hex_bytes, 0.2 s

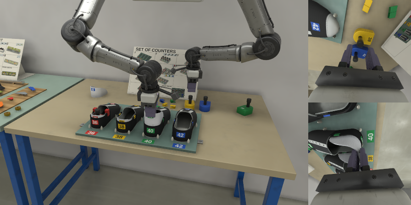R -6 411 854, 3 99 12, -19 12 -97, 8. L 200 417 1171, 0 100 0, 7 0 100, 38. Base. Camera 538, 1 39 92, 100 -2 0

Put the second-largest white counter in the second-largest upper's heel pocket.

8067F883B800800800FFF800800800800800800981800800800
